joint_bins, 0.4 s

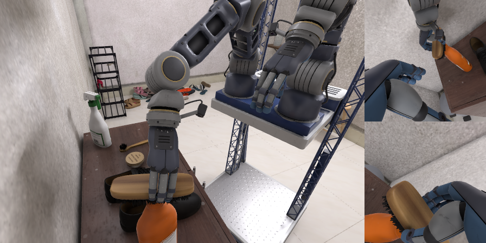R joints -28 50 -20 70 53 38 -75, 841 118 285, 11 -8 -99, 58 82 0, 49, tips 13 6 105, 18 68 106, 3 67 106, -10 67 102. L joints -2 -6 -12 126 12 23 -19, 600 176 420, 0 0 -100, -100 0 0, 81, tips 13 10 103, 18 -89 104, 3 -89 105, -11 -90 102. Torso joints 637. Camera 991 335 592, -57 -63 -52, -75 66 1

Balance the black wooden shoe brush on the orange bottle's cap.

128 128 128 128 128 128 128 240 127 120 128 128 139 128 128 139 128 128 139 128 128 128 128 128 128 128 128 255 128 128 128 128 128 128 128 128 128 128 128 128 128
